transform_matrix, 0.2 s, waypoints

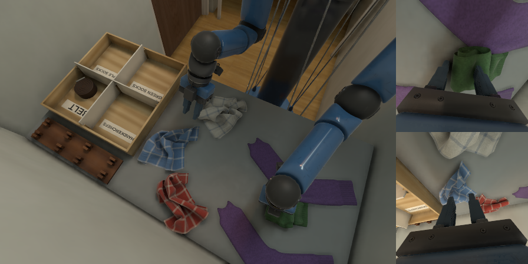R 389 -295 146, 40 -9 -91, 23 97 0, 30. L 555 60 25, 1 23 -97, 4 97 23, 54. Base. Camera 660 -139 731, -33 -17 -93, -36 93 -4
right matrix: -0.890 0.225 0.396 0.389 0.207 0.974 -0.089 -0.295 -0.405 0.003 -0.914 0.146; gripper: 0.030
left matrix: -0.999 0.043 0.008 0.555 0.043 0.973 0.225 0.060 0.002 0.225 -0.974 0.025; gripper: 0.054
base: 0.000 0.000 0.000

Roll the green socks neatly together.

left matrix: -0.999 0.043 0.008 0.555 0.043 0.973 0.225 0.061 0.002 0.225 -0.974 0.024; gripper: 0.046
